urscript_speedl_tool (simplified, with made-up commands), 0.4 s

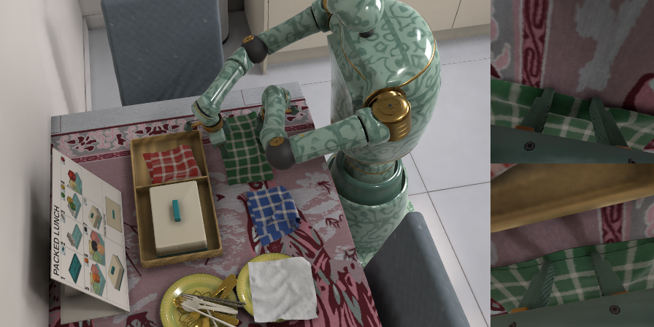R -91 1611 1321, 24 97 3, -18 2 98, 49. L 44 1613 1345, -17 99 -3, 19 0 -98, 49. Base. Camera 1629, -1 79 61, 100 1 0

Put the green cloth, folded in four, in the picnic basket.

right: speedl(in_tool([0.001, -0.002, 0.012, 0.00, 0.00, 0.00]), a=5)
right: rq_move(142)
left: speedl(in_tool([0.000, 0.000, 0.010, 0.00, 0.00, 0.00]), a=5)
left: rq_move(142)
set_base([0.000, 0.000, 0.000])
